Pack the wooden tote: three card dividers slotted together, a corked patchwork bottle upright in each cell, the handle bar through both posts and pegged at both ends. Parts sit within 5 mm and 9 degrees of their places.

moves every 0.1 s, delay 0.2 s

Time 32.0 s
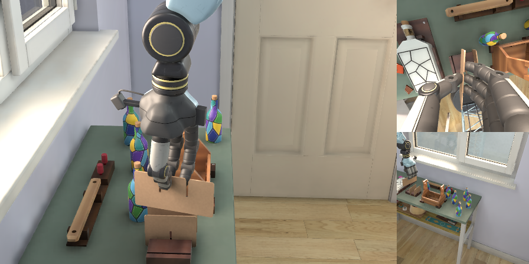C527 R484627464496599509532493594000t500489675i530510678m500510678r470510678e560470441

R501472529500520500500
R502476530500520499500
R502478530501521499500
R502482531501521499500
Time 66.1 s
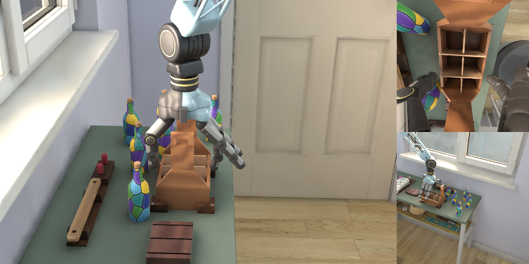C527 R491649516500600499600500497112t500429676i530619662m500564678r470623658e541490464

R500480508503495500500t500510500m500489500
R499474512505493501500t500508500m500488500
R498468516507490502500t500507500m500488500
R496466518508489502500t500508500m500488500
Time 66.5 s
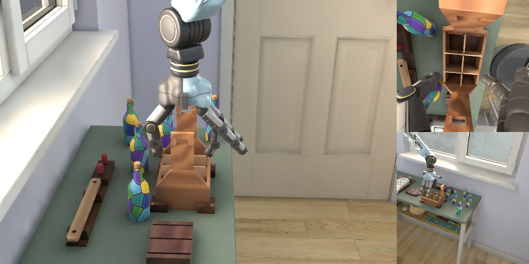C527 R491641518500600502600500501089t500440676i530620662m500551678r470625657e544485462

R495464521508489502500t500508500m500489500
R495466523508488502500t500510500m500489500
R493470526509488502500t500511500m500489500
R491475529509488502500t500512500m500495500
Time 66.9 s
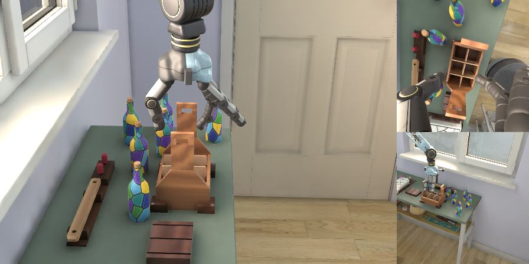C527 R489627525496599511599502516066t500448676i530620662m500537678r470625657e550477459

R489484533508489502500t500512500m500495500
R487493536508489502500t500512500
R487504537508489503500t500508500m500499500
R488513536508488503500t500504499i500504496m500492498r500498501e492508525
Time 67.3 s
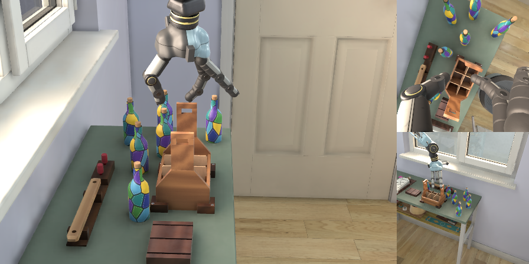C527 R486616537490597522594502533044t500460676i530620662m500528678r470625657e554473460

R490519535508489503500t500501500i500505495m500499500r500500499e491511528
R491523534508489503500t500504500m500501500r500501499e490513528
R492524530508489503500t500504499i500505496m500497499r500501500e491514528
R493524527507490502500t500510497i500501499m500487495r500496503e492513529
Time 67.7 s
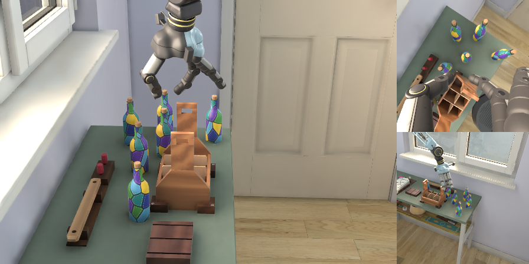C527 R480620553483594530588501548032t500468676i530619662m500523677r470623658e550477470

R495520522506492502500t500502500i500505495m500502500r500500501e495511525
R497515515504494502500m500506502
R499508507i500503497
hold
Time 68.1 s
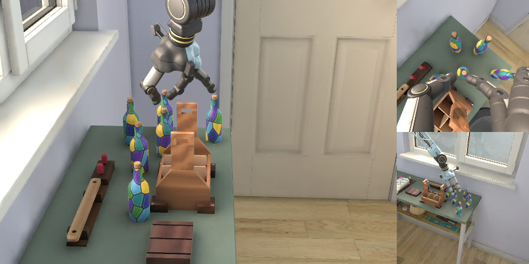C527 R477629564476590536580497560020t500474674i530619662m500517675r470622659e547482481

R500500500
Ri500503497m500501500
R500501500
R500507500501500500500
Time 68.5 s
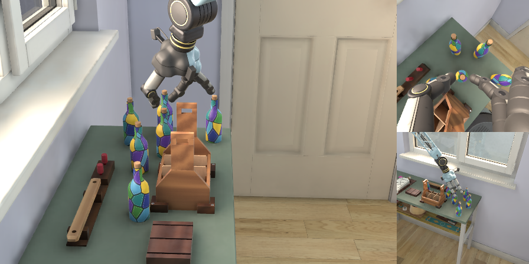C527 R477631566474589537578497562030t500472675i530617664m500525678r470624657e547483484

R500514501i500506495
R500519500
R500520501t500501500i500509492m500499500
R500518500t500504500m500495500
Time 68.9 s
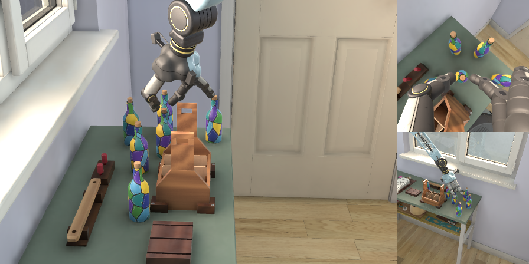C527 R477635566474589538579496562030t500472676i530617664m500526678r470624657e546485484

R501514499
R501508499t500504500m500495500
Rt500504500m500495500
R500500500t500504500m500495500
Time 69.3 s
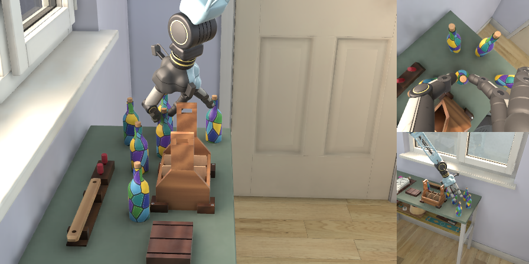C527 R477642566474589538579496562023t500475675i530620661m500522678r470624657e543490486

Rt500504500m500495500
Rt500504500m500499500
Rt500504499i500504497m500492497r500499501
Rt500511495i500500499m500481491r500494505
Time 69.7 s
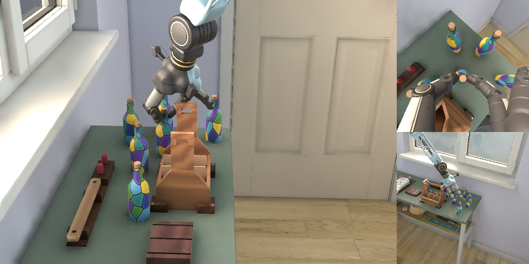C527 R477642566474589538579497562016t500479676i530620661m500518678r470624657e543490486

R500498500t500518492i500496503m500470485r500493506
R500491500t500519492i500492506m500470485r500492506
R500482499i500492506m500470485r500492506
R499473496i500492506r500492506
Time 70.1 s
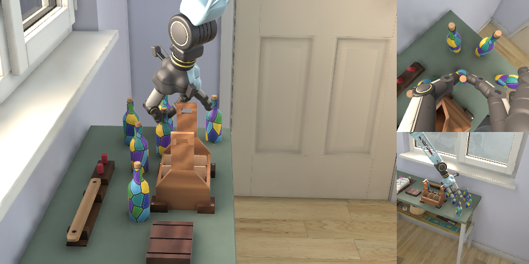C527 R477642566474589538579497562012t500480675i530619662m500516677r470619662e543490486

R499466491i500492505r500492505
R497462480i500492505r500492505
R497461469i500492505r500492505
R497467458i500492505r500492505
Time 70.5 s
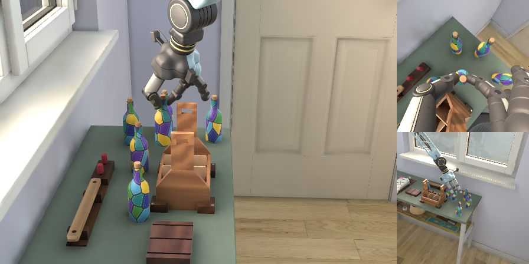C527 R476630564474589538578497562012t500481675i530609669m500516677r470609669e546484482

R498473453i500492504r500492504
R500480450
R503485449r500495502
R507494447i500497501r500496502
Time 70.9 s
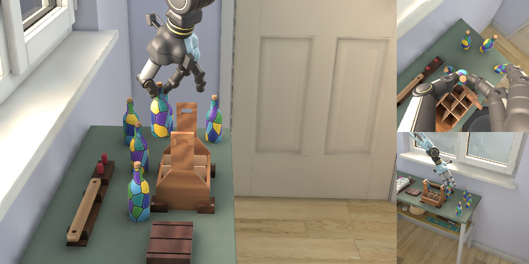C527 R475617547474589538578497562012t500481675i530599675m500516677r470599674e552475465

R510500448
R513506449
R515509453
R514510461
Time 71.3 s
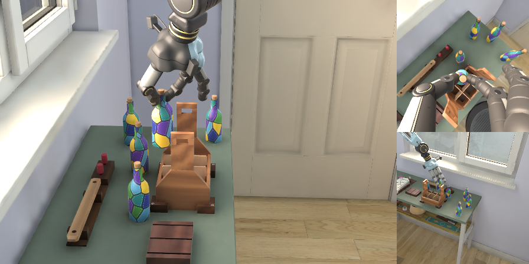C527 R479615525474589538579497562012t500481675i530595676m500516677r470595676e557472447

R511509472
R506505485
hold
hold
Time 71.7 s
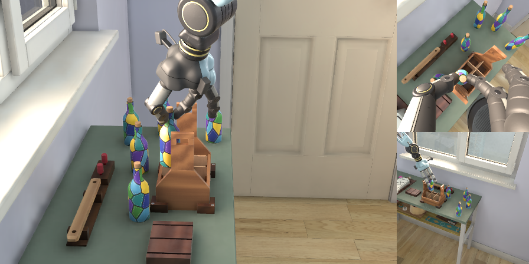C527 R484619511474589538579497562012t500481675i530595676m500516677r470594677e561472434

R500500501
R500501500
R500505498
R500510497
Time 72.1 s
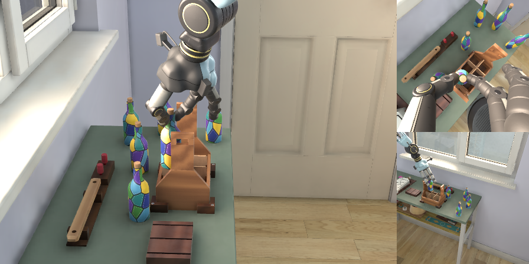C527 R484619510474589538579497562012t500481675i530595676m500516677r470594677e561472433

R500517498
R500524499
R500529500
R500530500
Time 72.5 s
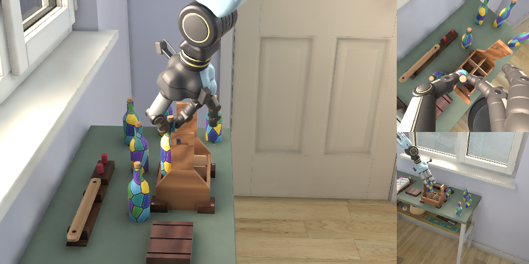C527 R484624509474589538579497562012t500481675i530595676m500516677r470594677e559474433

R501528500
R501525500
R501519499
R500512500
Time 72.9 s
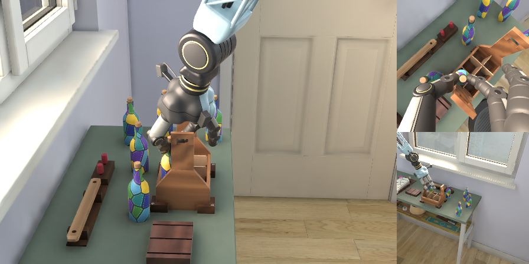C527 R484636509474589538579496562012t500481675i530595676m500516677r470594677e552481435

hold
hold
hold
R500501500501500500500t500514494m500477490
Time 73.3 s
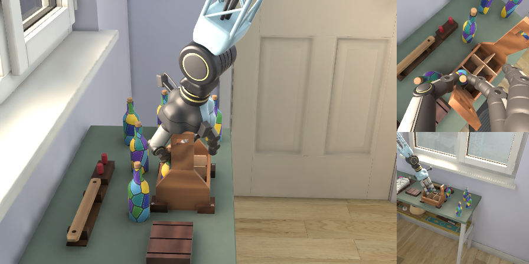C527 R484640509474589538579497562012t500481675i530595676m500516677r470594677e549484437

Rt500505498m500492497
Rt500499500m500500501
Rm500501500
Rt500499500
Rt500499500m500500499
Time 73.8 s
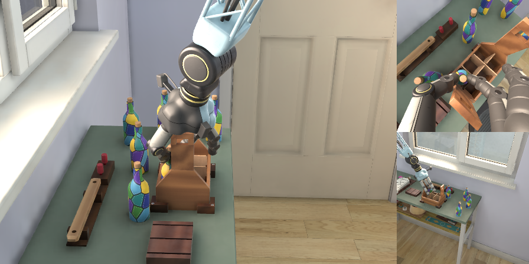C527 R484640509474588539579496562014t500480675i530595676m500517678r470594677e549485436

Rt500497500m500502500
Rt500493500i500510495m500507500r500510495
Rt500492500i500519489m500509500r500519490
Rt500495500i500520488m500506500r500523486
R501497500t500499501i500518488
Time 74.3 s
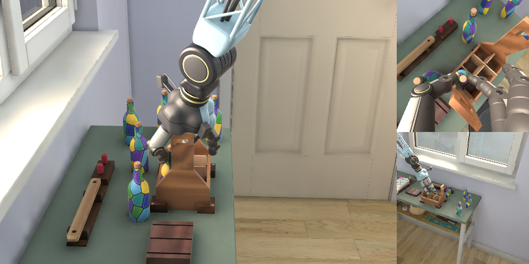C527 R484641509474588539579496562021t500476675i530597675m500520678r470596676e549485436

R501489500i500511492r500510492
R500480500499500500500i500507494r500507494
R498477502499498500500i500504496r500506495
R496476504500496500500
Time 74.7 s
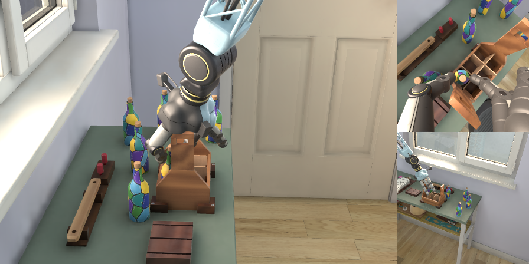C527 R484639509474588539579496562031t500472676i530620661m500526677r470619662e550484435

R490473508500492499500
R484468512500487500500
R480466519500483500500
R479467524499482500500
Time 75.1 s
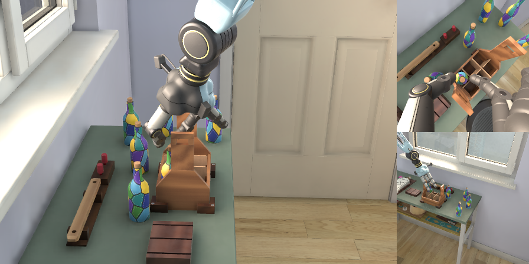C527 R482629510472589537575496566030t500472676i530624657m500526677r470625657e555476438

R479475525499483500500
R481482527499484500500e508488554
R484493526499486500500e504495550
R488500525499487501500e502500550
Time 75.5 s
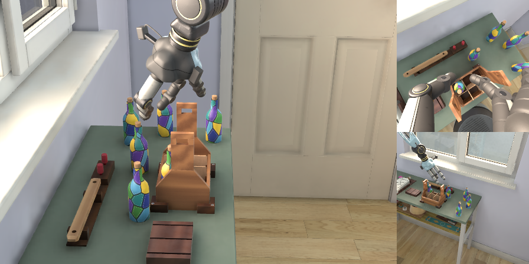C527 R474616519465589529557496582030t500472676i530624657m500526677r470625657e561467458

R490506525500488501500e502504550
R491510524500488501500e502506551
R492514522499488501500e501509552
R494517522499488500500
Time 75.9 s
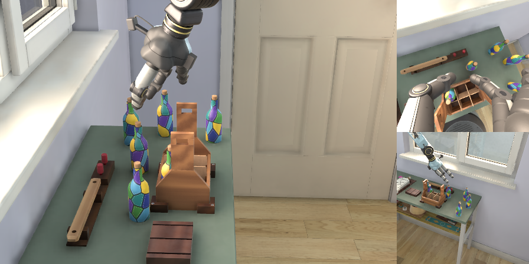C527 R468615529460589522540496592030t500472676i530624657m500526677r470625657e561466477

R494519522499487500500
R494522522499486501500e503519556
R494524522499485501500e503522554
R495521517499487501500
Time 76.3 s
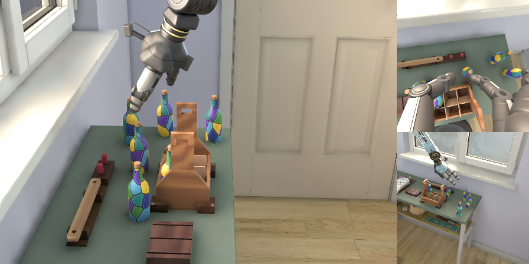C527 R465622538457589514523496597030t500472676i530624657m500526677r470625657e561471497

R497516512500490501500
R499509506500494501500
hold
hold
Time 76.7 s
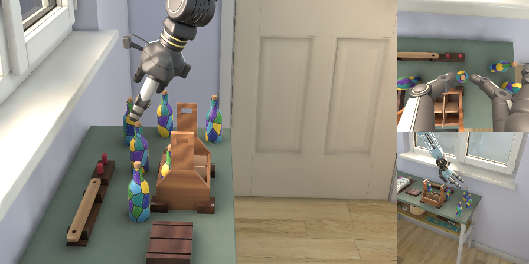C527 R462630546455589506505496600030t500472676i530624657m500526678r470625657e562479514

hold
R501507499
R501515498500501499500
R501521498
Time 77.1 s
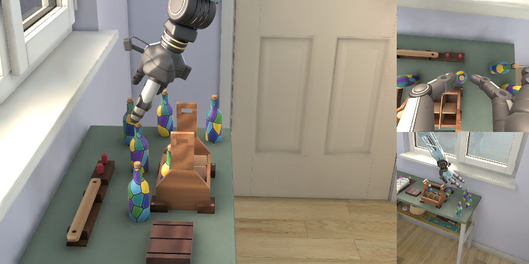C527 R462631546454589505503496600030t500472676i530624657m500526678r470625657e562480517

R500521499t500502500m500500501
R501519500t500505500m500496501
R500514500t500505500
R500508500t500505500m500494500
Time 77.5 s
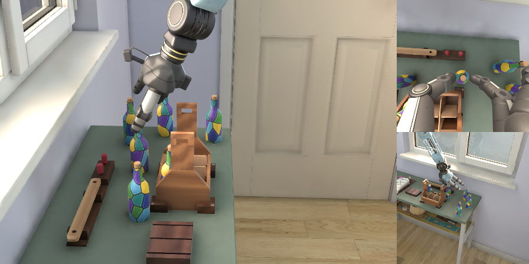C527 R463638545455589505504496600030t500473676i530624657m500526678r470625657e560484519

Rt500505500m500494500
Rt500505500m500494500
Rt500505500m500494500
R500499499t500503499m500494498
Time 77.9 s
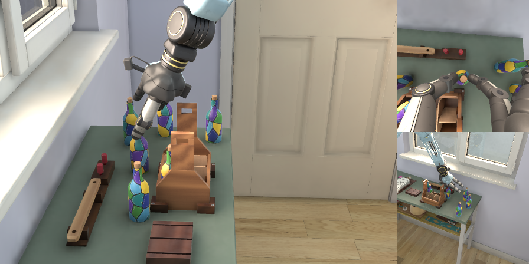C527 R463642546455589505504496600019t500478676i530624657m500520678r470625657e558487521

R500492500t500511495i500496503m500482492r500497503
R501482500500499500500t500518492i500494505m500472486r500493506
R503472499500494500500t500521490i500492506m500469484r500491508
R507468496500489500500i500492506r500492506
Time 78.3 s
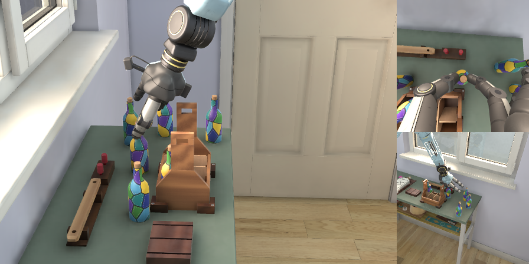C527 R463642545455589505504496600014t500481676i530623658m500517678r470624658e559486521

R513465494500484500500i500492506m500469485r500492506
R520465488500481500500i500492505r500494505
R527467484500480500500i500492505
R530471480499480500500i500492505r500499500
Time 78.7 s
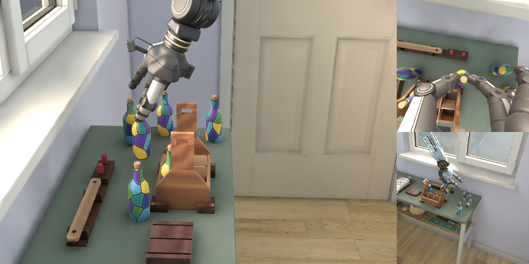C527 R465629544455589499490496599012t500482675i530614665m500517678r470611668e567478521

R532476477499480500500i500494504r500498501
R533481475499480500500i500494504r500495503
R534489470499480499500i500493504r500494503
R534495467499480499500i500493504r500495503
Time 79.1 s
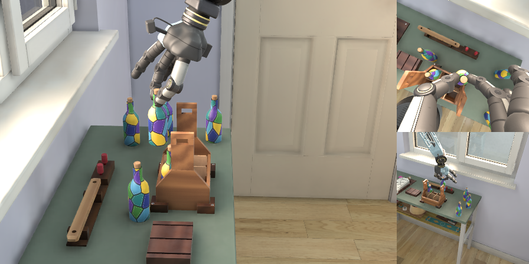C527 R477617536456589487463495593012t500482675i530604671m500517678r470608670e581469526

R532504463499480499500i500493503r500496502
R529509462499480500500i500496502r500496502
R521513466499483500500
R512512474499488499500
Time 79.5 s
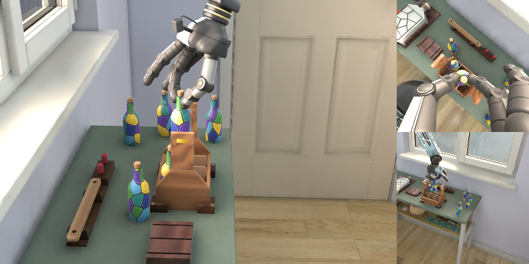C527 R491615523462589476439495579012t500482675i530597675m500517678r470602674e591465529

R505507485499494499500r500497501
R502503494
hold
Rr500498501
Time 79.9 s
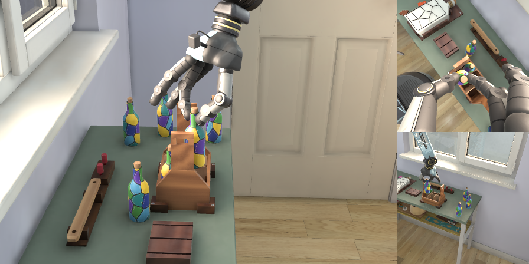C527 R497619512467589469426496567012t500482675i530595676m500517678r470598675e591466531

hold
R500504498500499500500
R501510496500499501500
R501518496
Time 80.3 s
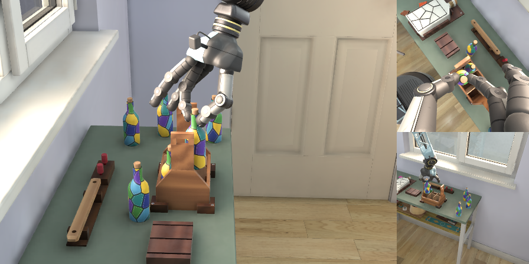C527 R497619512467589469426497567012t500482675i530595676m500517678r470595676e591467532

R501523498
R500528500
R500530500
R500530500
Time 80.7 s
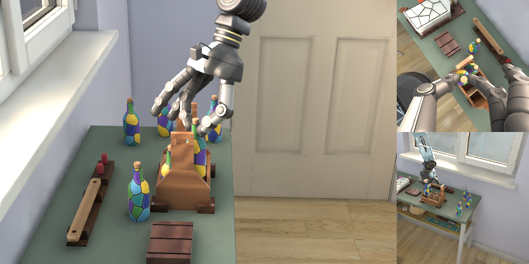C527 R498626510467589468425496566012t500482675i530595676m500517678r470595677e588471535

R500526500
R500519500
R501512500
hold
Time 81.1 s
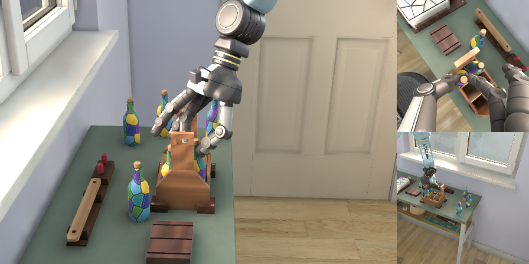C527 R497638510467589468425496566012t500482675i530595676m500517678r470595677e583480541

R500501500
hold
hold
Rt500515494m500476489
R500500500t500505498m500491497
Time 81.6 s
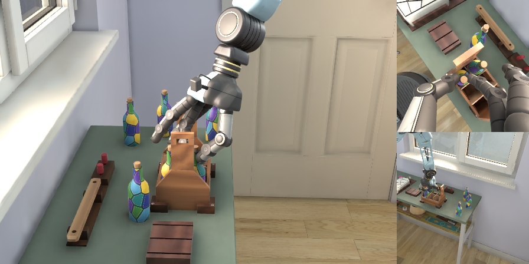C527 R497641510467589468425496566012t500482675i530595676m500517678r470595677e582482543

R500500500499500501500t500499500m500500501
Rm500501500
hold
Rt500500499m500500499
Rt500497500m500502500
Rt500492500i500510495m500507500r500510495
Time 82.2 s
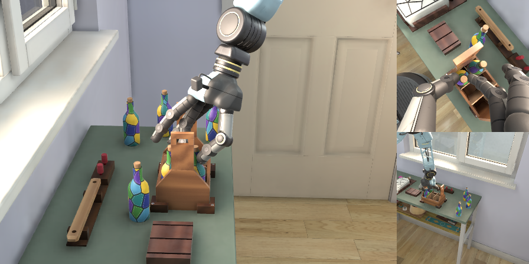C527 R497641510466588468425496566016t500480675i530595676m500519678r470595677e583483544

Rt500491501i500519490m500508500r500517491
Rt500494501i500520488m500505500r500523486
R500493500501500499500t500498500i500515490
R500483500i500506495r500510492
